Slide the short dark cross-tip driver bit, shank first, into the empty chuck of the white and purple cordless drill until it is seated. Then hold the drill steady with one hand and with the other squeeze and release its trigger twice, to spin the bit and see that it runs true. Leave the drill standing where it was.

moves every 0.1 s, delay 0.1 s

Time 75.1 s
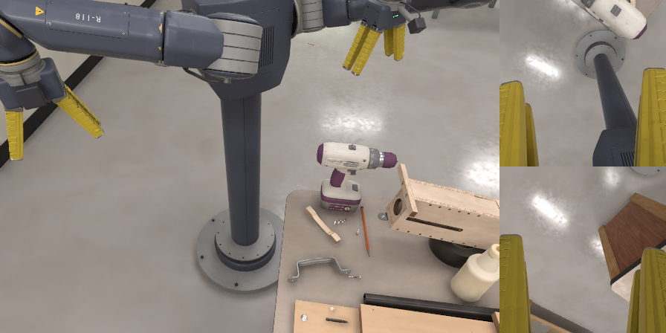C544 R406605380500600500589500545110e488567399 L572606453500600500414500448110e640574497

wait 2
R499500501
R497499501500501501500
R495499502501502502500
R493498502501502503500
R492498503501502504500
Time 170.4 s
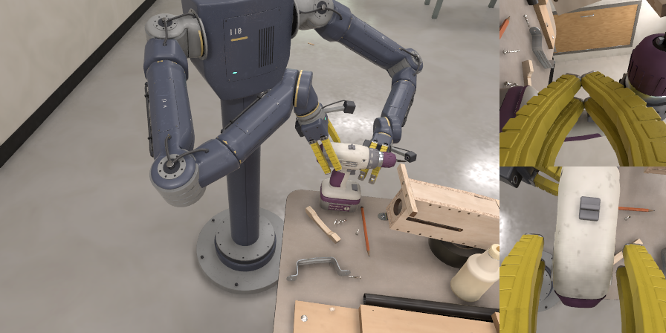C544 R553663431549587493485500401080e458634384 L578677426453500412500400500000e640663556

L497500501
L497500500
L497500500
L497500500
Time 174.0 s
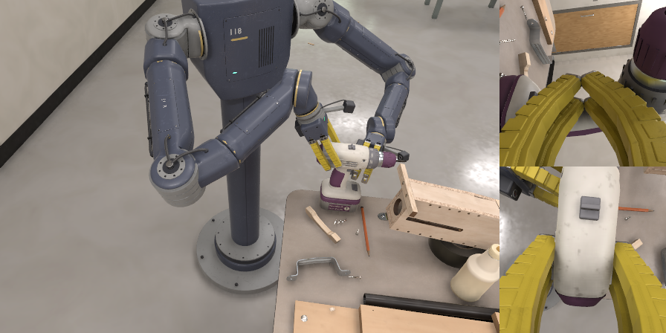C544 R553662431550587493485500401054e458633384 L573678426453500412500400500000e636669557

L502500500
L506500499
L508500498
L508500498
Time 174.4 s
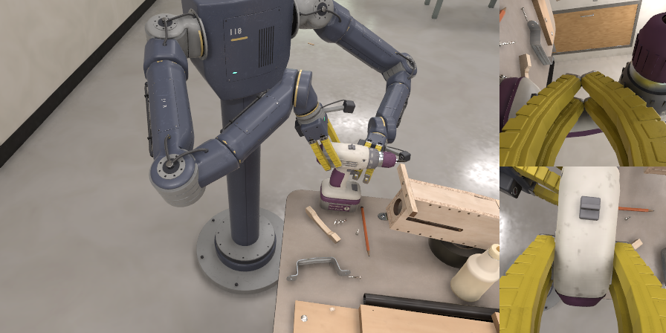C544 R553662431549587493485500401054e458633384 L574677426453500412500400500000e637667557

L507500499
L505500499
hold
hold
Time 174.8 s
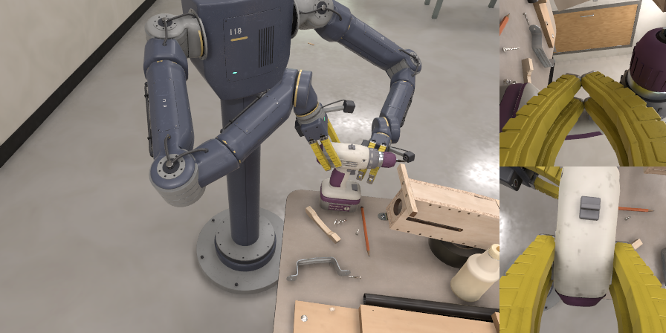C544 R553662431549587493485500401054e458633384 L577677426453500412500400500000e639663556

hold
R501501500500500500526 L505500505500500500513
L510499511
L519498519
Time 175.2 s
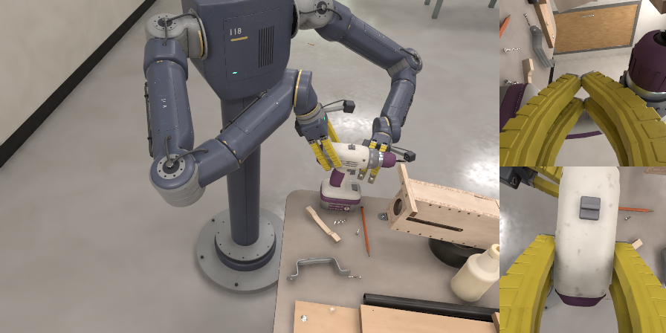C544 R553662431550587493485500401054e458633384 L578677427453500412500400500000e640663556

L526496525500501500500
L534490526499502500500
R499500500 L537485521497503500500
R496495500 L539480514495505501500
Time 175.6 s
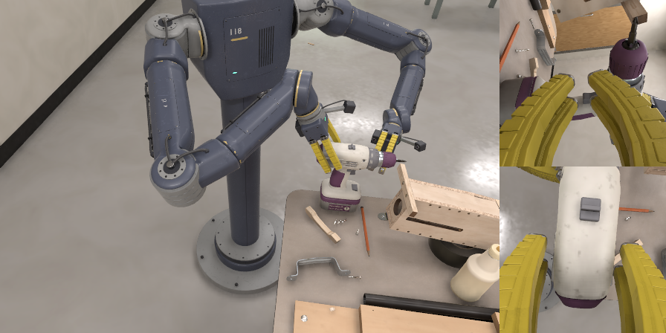C544 R553663431550587493485500401080e458634384 L589674437451499413500400501014e646648564

R493488501 L538478509494506501500
R488477502 L530482506496505501500
R483468502 L519489503497503500500
R479464503e489463493 L509495501
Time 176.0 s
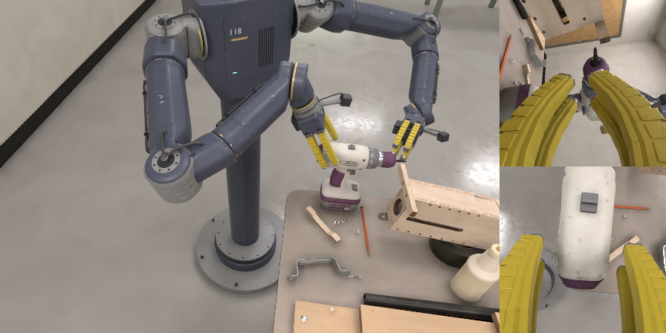C544 R549656432550586493485500401081e457629383 L603667441446493416501400507014e650634567

R480465503e489465494 L503498500499501500500
R485473503
R490482502
R495491501
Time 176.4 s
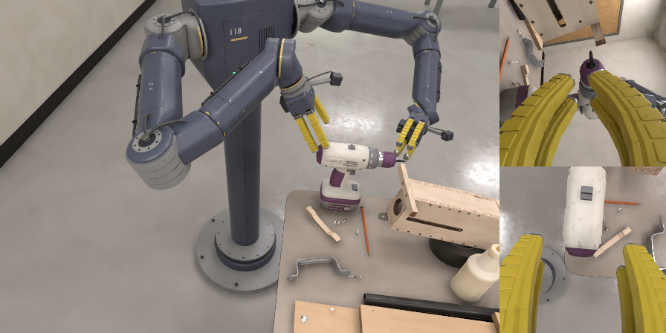C544 R542643433550586493485500401081e452615380 L604666441445492417501400508014e650633567

hold
hold
hold
hold
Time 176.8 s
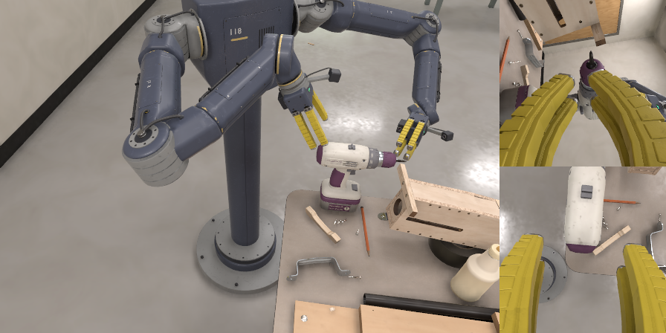C544 R541642433550587493485500401081e451612380 L604666441445492417501400509014e650633567

hold
hold
hold
hold
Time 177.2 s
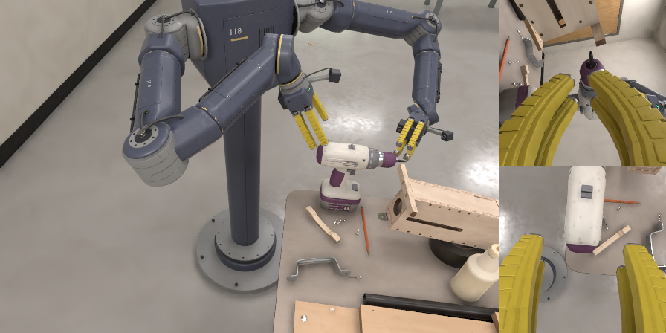C544 R541642433550587493485500401081e451612380 L604666441445492417501400509014e650633567

hold
hold
hold
hold
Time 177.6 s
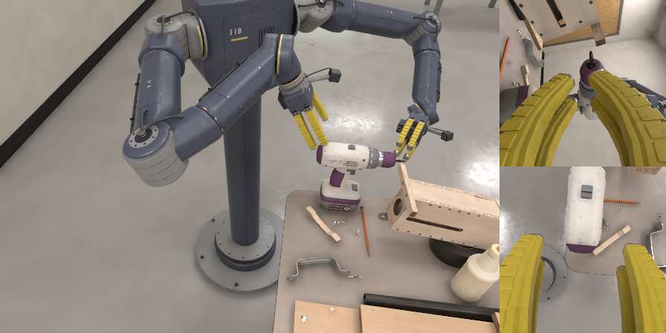C544 R541642433550587493485500401081e451612380 L604666441445492417501400509014e650633567

done
